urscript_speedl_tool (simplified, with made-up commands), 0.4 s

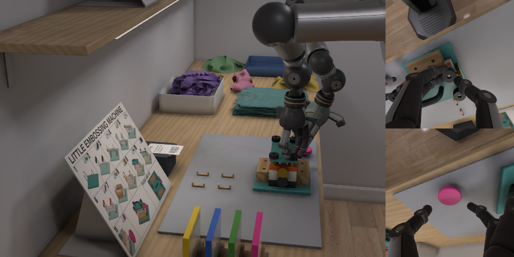R 378 697 1737, -30 94 17, -47 1 -88, 70, tips 0 -45 145, 23 103 129, 0 43 147, -23 101 131. L 283 634 1474, -1 100 1, -64 0 -77, 18, tips 0 17 144, 23 -13 145, 0 -19 146, -23 -92 137. Base. Camera 765, 0 35 94, 100 1 0

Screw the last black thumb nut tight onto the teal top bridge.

right: speedl(in_tool([0.000, 0.000, 0.000, 0.00, 0.00, 0.00]), a=5)
right: rq_move(112)
right: set_thumb([0.000, 0.000, 0.000])
right: set_index([0.000, 0.000, 0.000])
right: set_middle([0.000, 0.000, 0.000])
right: set_ring([0.000, 0.000, 0.000])
left: speedl(in_tool([0.000, -0.006, 0.001, 0.00, 0.01, 1.00]), a=5)
left: rq_move(248)
left: set_thumb([0.000, -0.003, -0.002])
left: set_index([0.000, 0.002, -0.002])
left: set_middle([0.000, 0.003, -0.001])
left: set_ring([0.000, 0.018, 0.011])
set_base([0.000, 0.000, 0.000])
